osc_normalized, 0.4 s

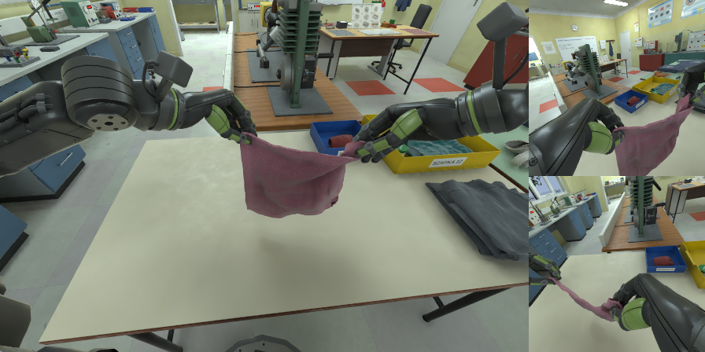R 425 -104 304, -24 67 -70, 97 16 -18, 0, tips 16 45 122, 21 59 125, 4 57 124, -12 53 122, -28 56 109. L 429 105 305, 15 -55 -82, -96 12 -26, 0, tips 17 -44 123, 22 -58 126, 4 -56 125, -12 -52 122, -28 -54 109. Base. Head 10 44. Camera 102 14 529, 71 12 -70, 17 -98 0

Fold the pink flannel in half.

[-0.037, -0.010, -0.004, 0.081, 0.049, -0.047, 1.00, 0.000, 0.000, 0.000, 0.000, 0.000, 0.000, 0.000, 0.000, 0.000, 0.000, 0.000, 0.000, 0.000, 0.000, 0.000, -0.031, 0.000, -0.005, 0.000, 0.000, 0.000, 1.00, 0.000, 0.000, 0.000, 0.000, 0.000, 0.000, 0.000, 0.000, 0.000, 0.000, 0.000, 0.000, 0.000, 0.000, 0.000, 0.000, 0.000, 0.000, 0.000, 0.000]
